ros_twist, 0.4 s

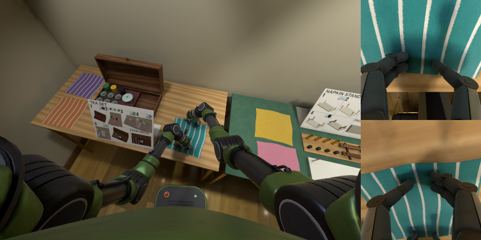R 610 -57 16, 0 0 -100, -29 -96 0, 29, tips 0 -21 143, 12 24 145, -12 25 145. L 424 3 17, 0 0 -100, -29 -96 0, 44, tips 0 30 145, 12 -31 146, -12 -31 146. Base. Head 3 60. Camera 100 3 963, 49 3 -87, 5 -100 0

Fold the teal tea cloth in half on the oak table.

right_twist: {linear: {x: 0.000, y: 0.000, z: 0.000}, angular: {x: 0.00, y: 0.00, z: 0.00}}
right_gripper: {position: 0.042}
right_thumb: {thumb_x: 0.000, thumb_y: -0.035, thumb_z: 0.011}
right_index: {index_x: 0.000, index_y: 0.025, index_z: 0.008}
right_middle: {middle_x: 0.000, middle_y: 0.023, middle_z: 0.007}
left_twist: {linear: {x: 0.000, y: 0.000, z: 0.000}, angular: {x: 0.00, y: 0.00, z: 0.00}}
left_gripper: {position: 0.016}
left_thumb: {thumb_x: 0.000, thumb_y: -0.034, thumb_z: -0.009}
left_index: {index_x: 0.000, index_y: 0.025, index_z: -0.004}
left_middle: {middle_x: 0.000, middle_y: 0.025, middle_z: -0.004}
cmd_vel: {linear: {x: 0.000, y: 0.000}, angular: {z: 0.000}}
head: {pan: 0.00, tilt: 0.00}
